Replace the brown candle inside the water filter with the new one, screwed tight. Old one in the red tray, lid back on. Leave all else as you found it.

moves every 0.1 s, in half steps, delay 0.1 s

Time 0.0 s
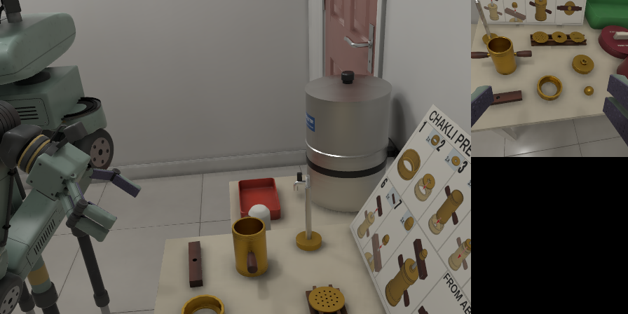C526 R452596411579559484489488401120e374645424

hold
R500494500
R500482500e500482500
R500464500e500464500
R500450500e500450500
R500446500e499446497
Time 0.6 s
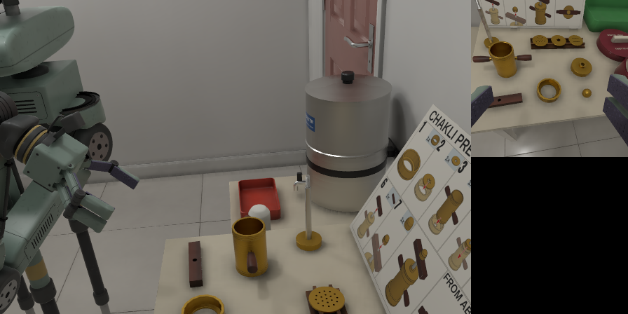C526 R452590411579559484489488401120e374639423

R500446500e499446497
R500456500e500456500
R500468500e501468505
R500484500
hold
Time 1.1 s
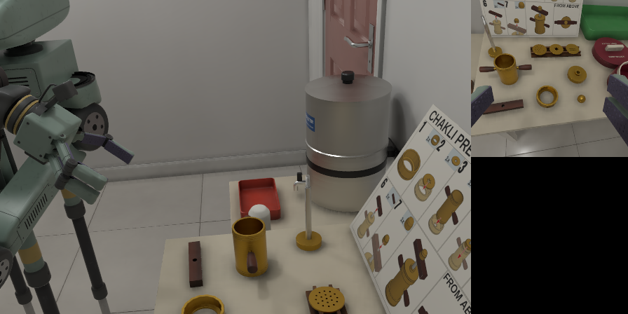C526 R452579411579559484489488401120e374629424

hold
hold
hold
R511498516501500503460e489488498
R524498533501498503460e475472499
R540498557500496507460e458446496
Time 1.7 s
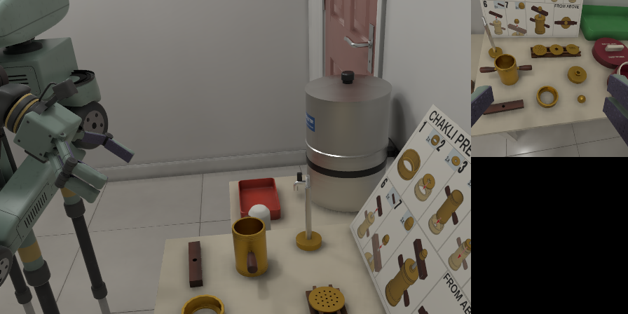C526 R454579413579560484489488401117e372626423

R554498577502496508460e464428490
R561496589501494510460e486422480
R565496593502494508465e519424472
R566496596504494509500
R566496596504494509500
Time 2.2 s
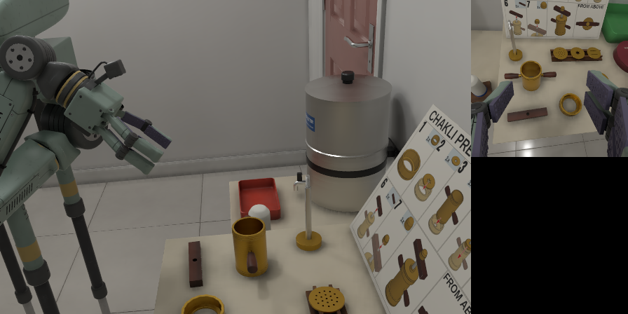C526 R468579433574566487494488401074e372606418

R565496593503492511500
R567498594503492511500
R567496594504492509500
R567496594502494508500
R563496592502494508500
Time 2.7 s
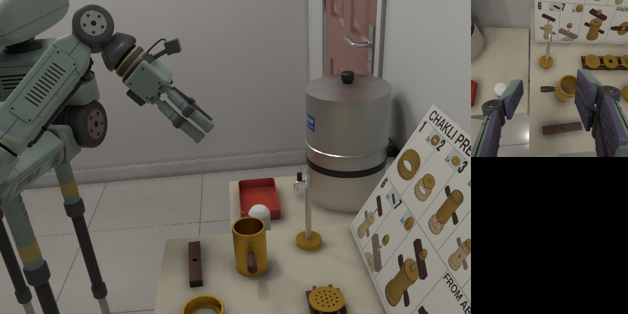C526 R485578458568573493500491400062e393584412

R565496593504492509500
R565496593504492509500
R566494592504494509500
R565494593505494508500e615448530
R567496594505492508500e619458540
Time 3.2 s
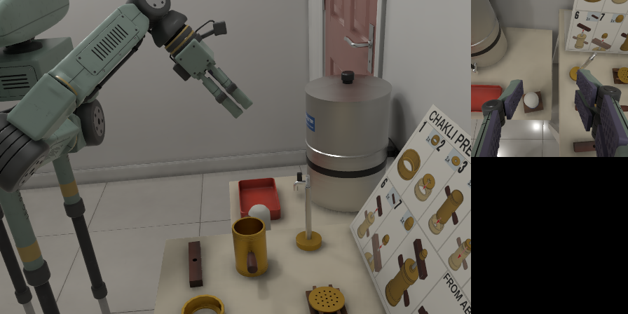C526 R504577484560580499507494400062e420564417

R565498593502492508500e608460545
R563496592502494508500
R563494592505494508500e597466559
R568494593505492508500e611494563
R565496589505492508500e606504565
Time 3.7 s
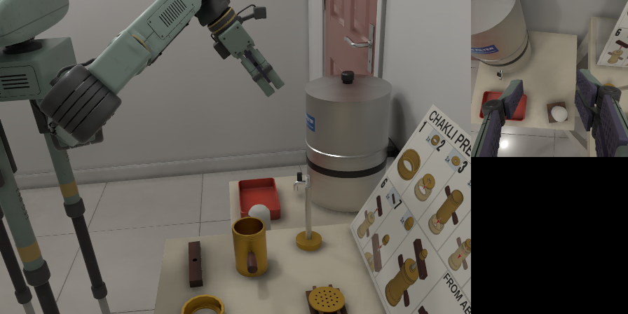C526 R519576506554584504512497401062e448556431

R558498582503494507500e584496565
R544498567502496504500
R530498544502496504500
R516498519
hold
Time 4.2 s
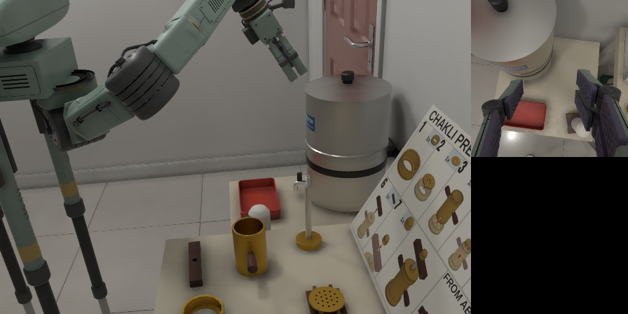C526 R531576523548587508517500401062e462554443

R501500498
hold
R500500500
B505505500
B512513500
B521523499
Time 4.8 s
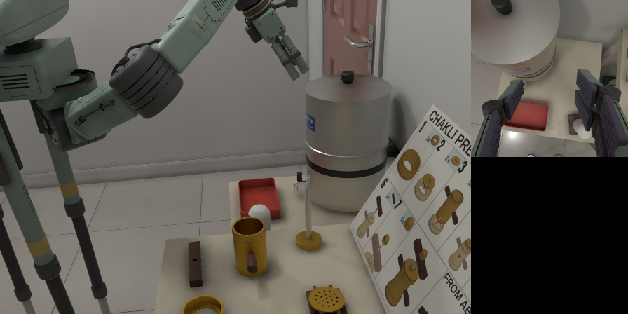C526 R532575524549587509517500402062e464555445

B528530499
B533535499
B536537500
B534536500
B530532499
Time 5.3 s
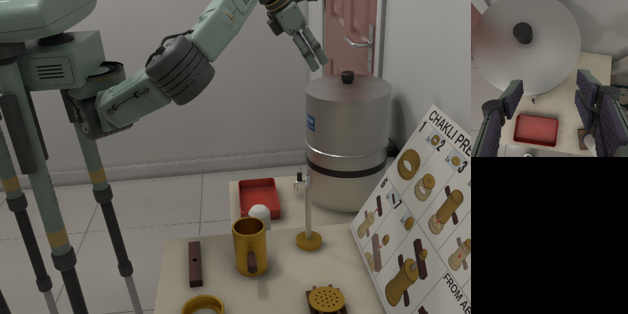C526 R548576541549587509517500401062e481555462

B525526499
B517518500
hold
hold
hold
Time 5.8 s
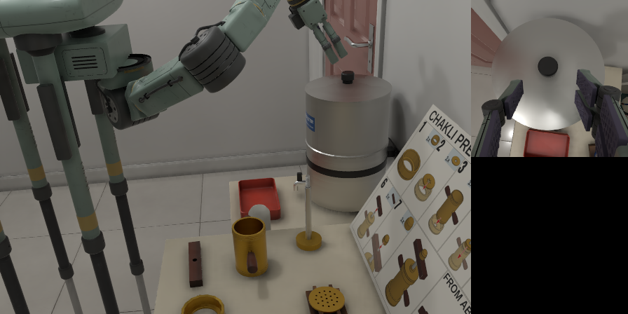C526 R558576550548587508517500401062e488555470

hold
hold
hold
hold
E495503
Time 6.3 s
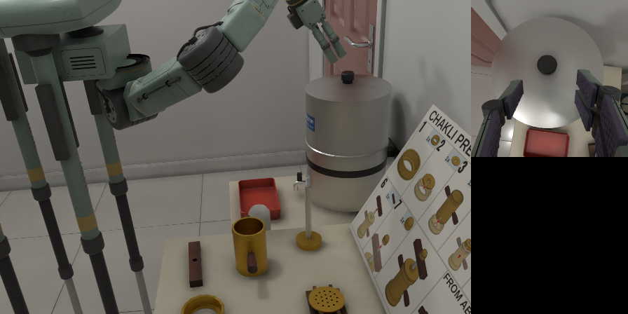C526 R557576550549587508517500401062e488555470

E473516
E441535
E408554
E388566
E388566
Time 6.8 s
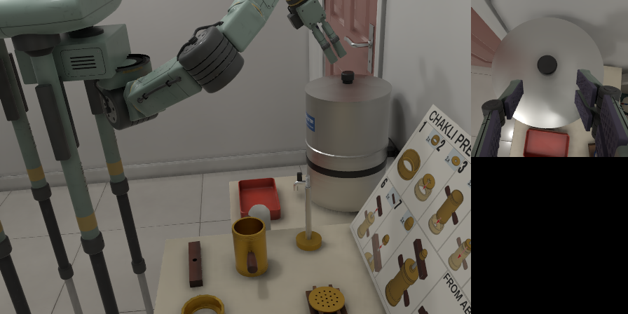C526 R557576550549587508517500401062e488555470

E408554
E442534
hold
hold
hold
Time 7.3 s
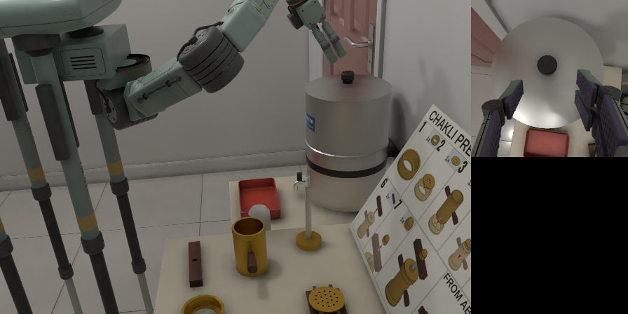C526 R557576550549587508517500401062e488555470

hold
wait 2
R508512503
R516526505
R529544509
R535554511500498500500
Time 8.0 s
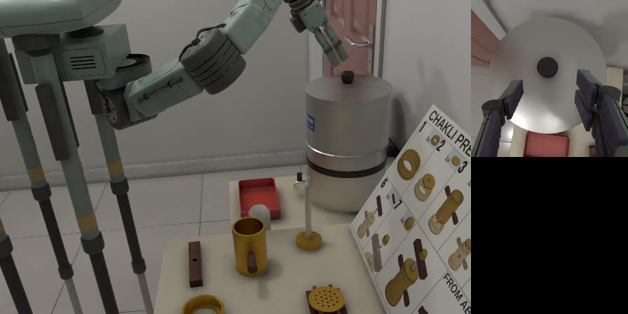C526 R560580551549587508517500401062e490556470

R535556511
R529546507
R522536504
R514526503
R508514501
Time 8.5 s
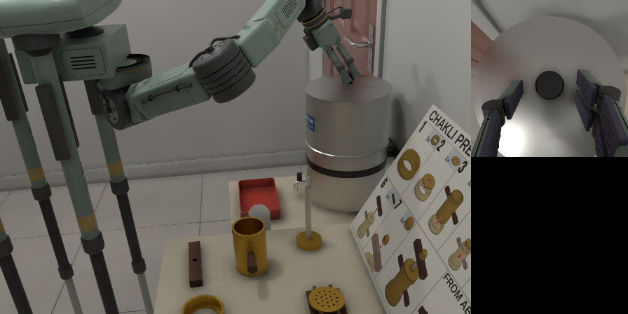C526 R567591552548587509518500402063e494562472

hold
hold
R500500500500500498460
R500500500500500500460
R500500500500500500460
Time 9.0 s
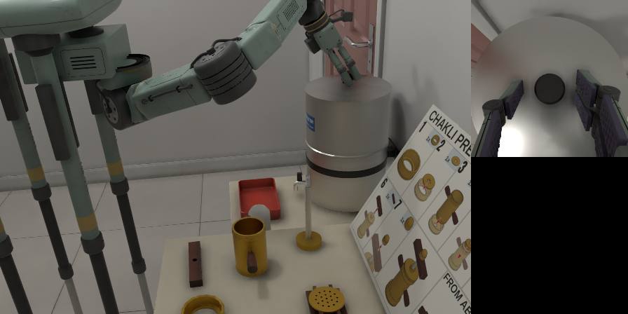C526 R568592553549587509518500402056e494562472

R500500500500500500460
R500500500500500500460
R500500500500500500460
hold
hold
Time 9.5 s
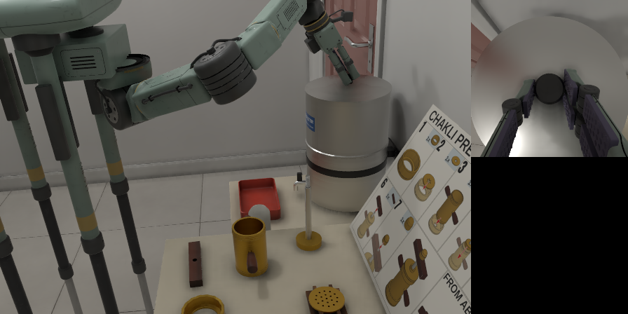C526 R568592553549587509518500402033e494562472

hold
hold
hold
hold
R500482500
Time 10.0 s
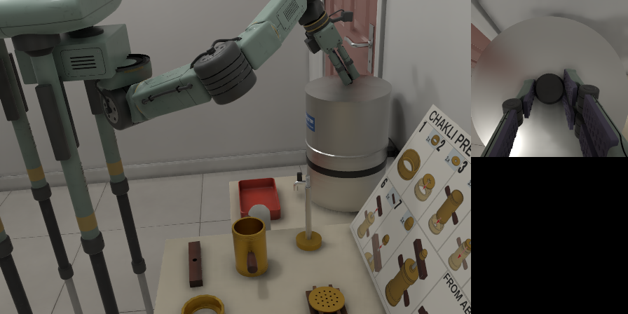C526 R568592553549587509518500402033e494562472

R498462496
R492448483500502500500
R485450461500506500500
R472466430500512500500
R462486407500514500500
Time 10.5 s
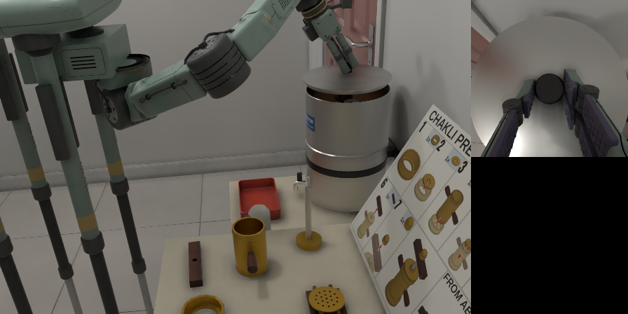C526 R564582545549587507514500401033e489558468

R456496393500516502500e434516436
R456498389500516502500
R456498389500516502500
R456498391498516502500
R456500391498518502500
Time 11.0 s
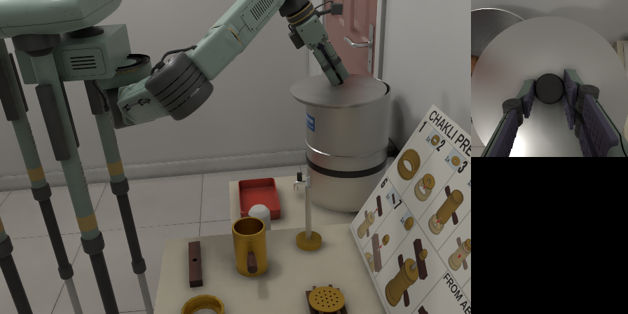C526 R553581517549587500500500400033e470562453

R456510391500518500500
R464536411500518500500
R472568430500518500500
R485596463498518500500e468552475
R495610490500514500500
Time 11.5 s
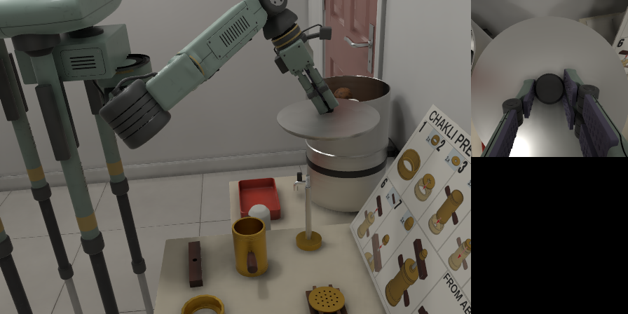C526 R545597497549587491482500402033e454572443

R501614506500512500500
R503602508500512500500
R501578506500510500500
R500552504
R500526502500502500500
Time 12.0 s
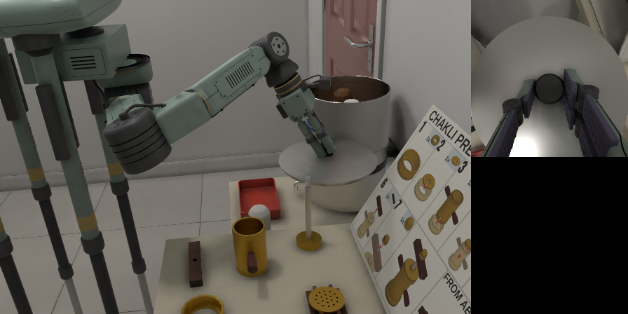C526 R545618498548587488475500403033e454581441

hold
hold
hold
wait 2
Re490472501
Re480442504
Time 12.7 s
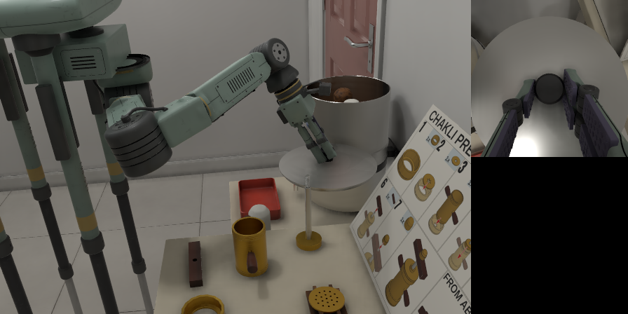C526 R546619498548587488475500403033e454580442

Re479426510
Re477422514
Re480424518
Re482432520
Re487452515
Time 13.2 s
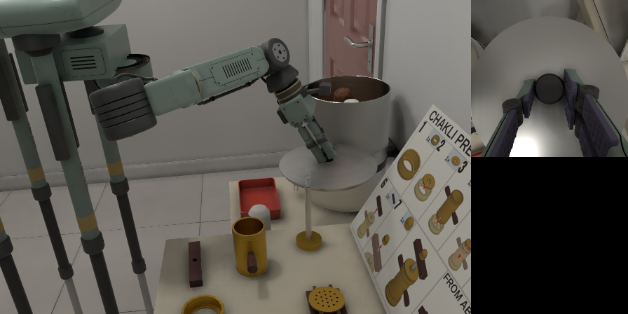C526 R545619498548587487475500403033e449561445

hold
hold
R500502500
R500518500e507528491
R498542502e513554483
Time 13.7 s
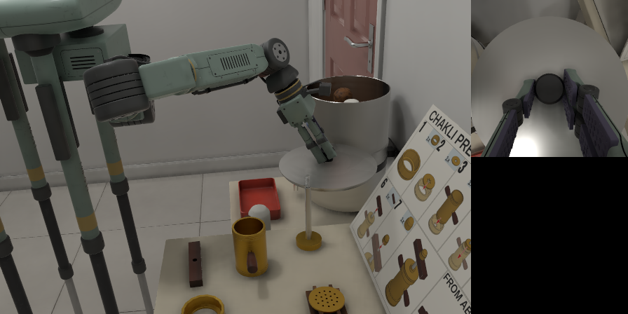C526 R545619498548587487475500403033e449560446

R500568502500500498500e515558483
R500584500
R500592500
R500596500
R506592497
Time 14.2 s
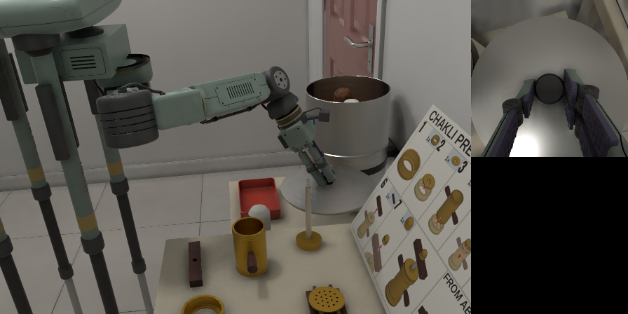C526 R546639498549587487475500403033e453574442

R514590495
R520588494
R520584494
R512570497
R502558500
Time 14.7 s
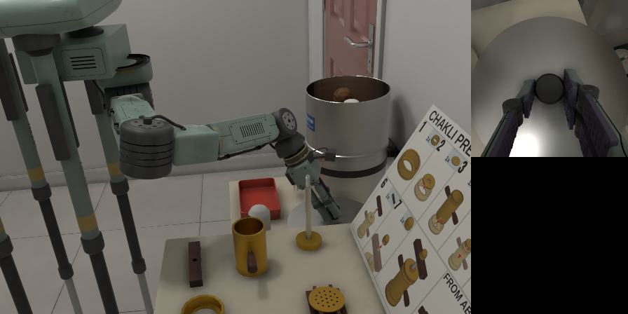C526 R550662497548587487475500403033e459588442

R498540500
R500524500500500500511
R500510500
hold
hold
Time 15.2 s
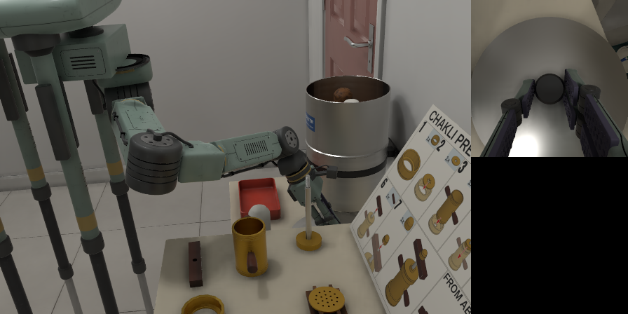C526 R550670497548587487475500403044e459592442

hold
hold
R490486501500500500518
R482466504
R474434506504504502500e482450498
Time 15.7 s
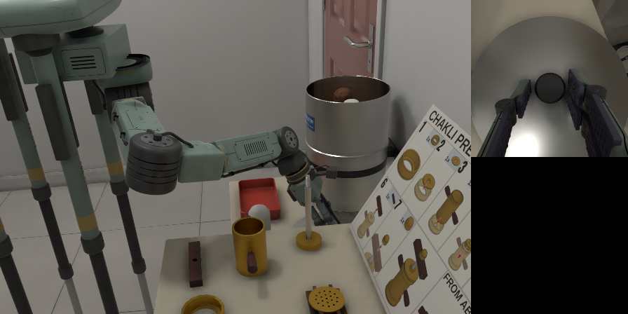C526 R548668497548587487475500403048e458590442

R472410506507508505500e480436500
R481394508509512509500
R491392509511516511500
R501386512511518511500
R505388516511516511500
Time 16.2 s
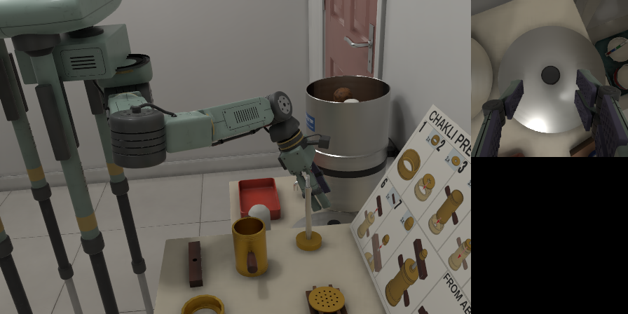C526 R544644499542590489465505406062e455575443

R508386519511516511500
R508388519511516511500
R510386519509516511500
R510390519509516511500e532466523
R512390525509518511500e544478526
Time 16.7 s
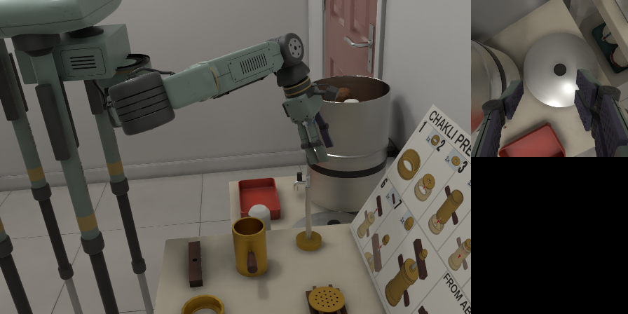C526 R546615504532594492451509413062e460562448

R513396535509518511500e551472534
R519410555507520513500
R527424574507522513500
R532452594507522513500e589474570
R535474603509520513500e597500572
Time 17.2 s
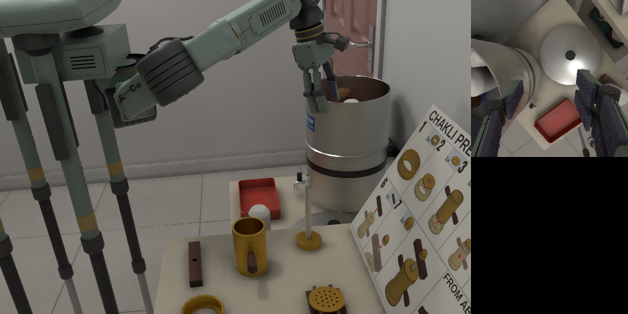C526 R550591517520598494436509424062e477553462

R535494605507520513500e591504576
R538502607505520512500
R536506611505518510500
R536506609505518510500
R535506603505518510500
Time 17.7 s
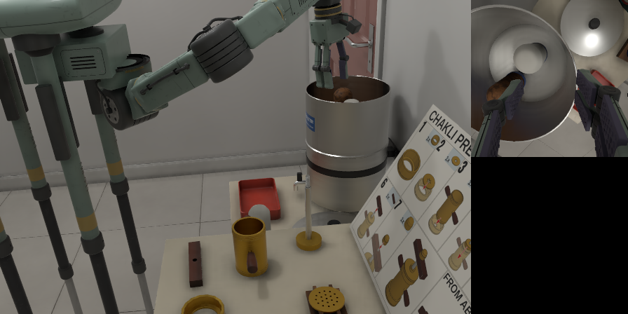C526 R559590545508600498423504437062e498552484

R533506597505516510500
R525504574503512508500
R516502549502508504500
R508502523
hold
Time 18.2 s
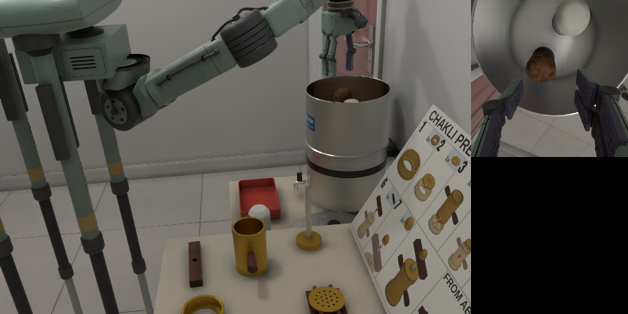C526 R566591565500600500416500446062e507553500

hold
hold
R504508500500506500500
R506516499500512500500
R508530499500520500500
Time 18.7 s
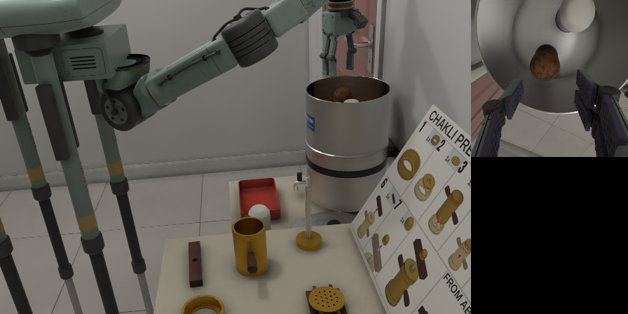C526 R566592565500600500414500448062e507553500

R510540497500526500500
R510546499502530500500
R508550499500534500500
R504552500500534500500
R502552498500534500500
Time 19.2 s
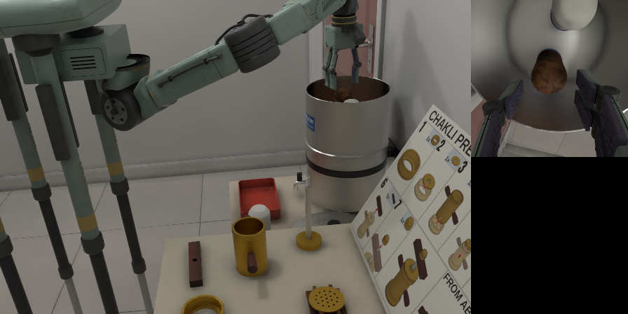C526 R568603564500600500404500472062e508557499

R500548498500532500500
R500544500500530500500
R500534502500522500500e503518492
R500522500500514500500
R500510500500508500500
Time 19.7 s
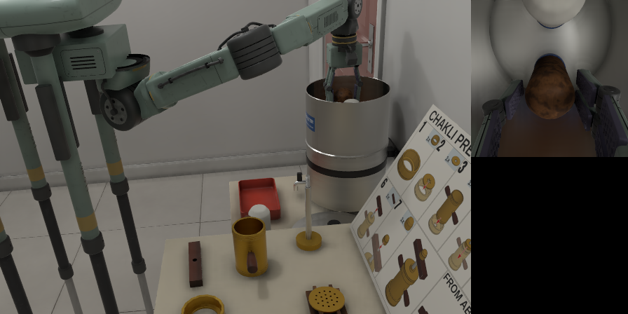C526 R569614564500600500400500496062e509561497

hold
R500500500
R500500500500498500460
R500500500500498500460
R500500500500500500460
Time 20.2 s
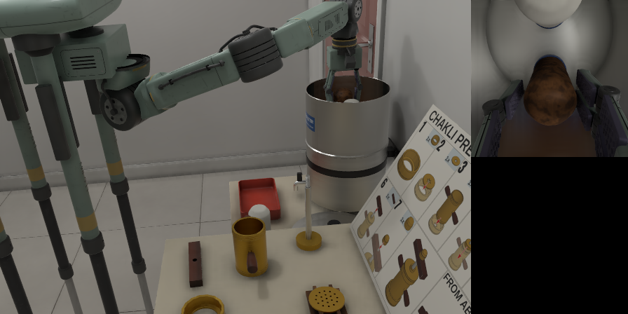C526 R569615564500600500400500498057e509561497

R500500500500500500460
R500500500500500500460
R500500500500500500490
R500500500500500500490
R500500500500500500490
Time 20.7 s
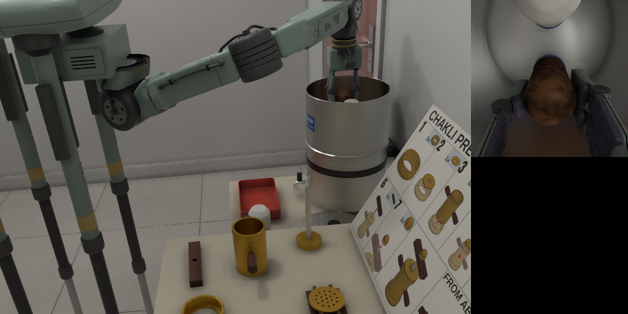C526 R568615564500600500400500498049e509561497

hold
hold
hold
hold
R500500500500478500500
R500500500500452500500
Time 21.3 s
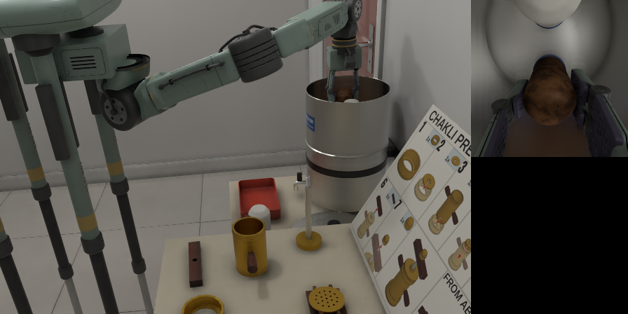C526 R568615564500600500400500494049e509561497

R500500500500420500500
R500500500500400500500
R500500500500386500500
R500500500500386500500
R500500500500388500500
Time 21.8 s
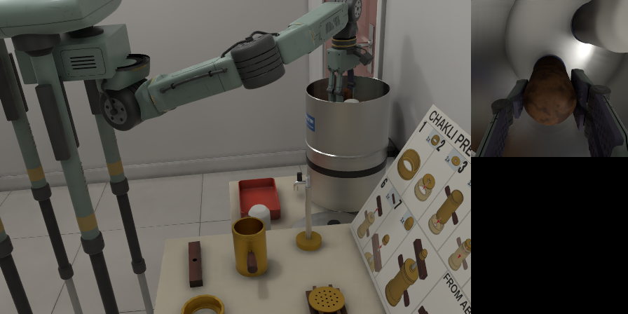C526 R568615564500600500440500420049e510565496

R500500500500388500500
R500500500500388500500
R500500500500388500500
R500500500500390500500
R500500500500386500500
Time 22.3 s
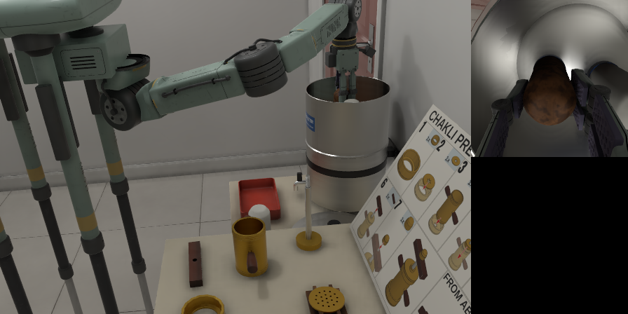C526 R568615564500600500535500406049e512569496

R502500500500388500500
R502500500500388500500
R502500500500386500500
R502500500500388500500e498498498
R502500500500388500500
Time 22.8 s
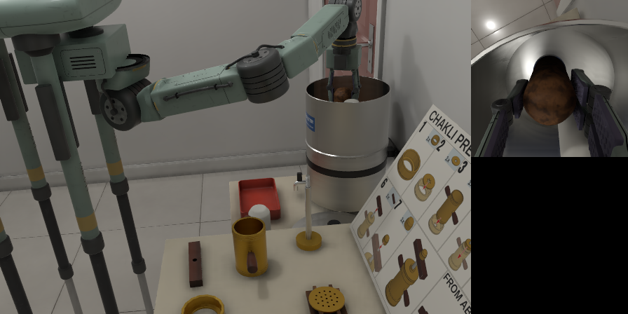C526 R568614564500600500598500479049e512572496

R502500500500386500500
R502500500500386500500
R502500500500388500500
R502500500500388500500e498488502
R502500500500386500500e494480499
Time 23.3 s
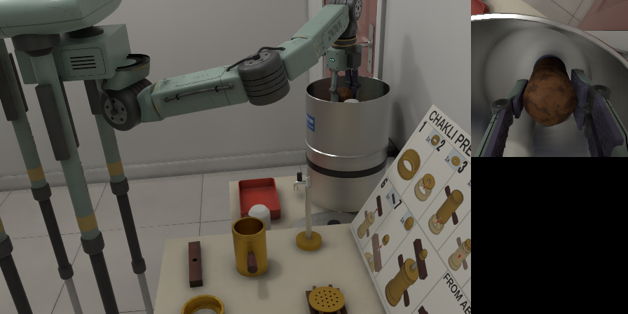C526 R568614564500600500569500572049e513572496

R502500500500388500500
R502500500500386500500
R502500500500386500500
R500500500500396500500
R500500500500432500500
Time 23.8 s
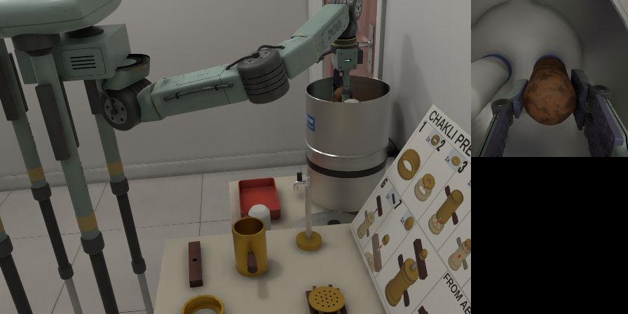C526 R568614564500600500479500598049e513573496

R500500500500472500500
hold
hold
R500500500500500500510
R500500500500500500507
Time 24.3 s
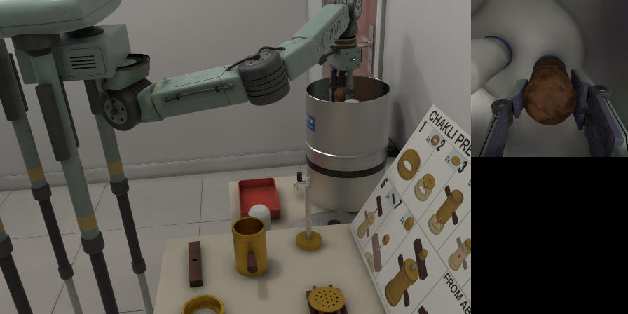C526 R568614564500600500467500594050e513573496

hold
hold
R500500500500508500500
R500500500500544500500
R500500500500584500500
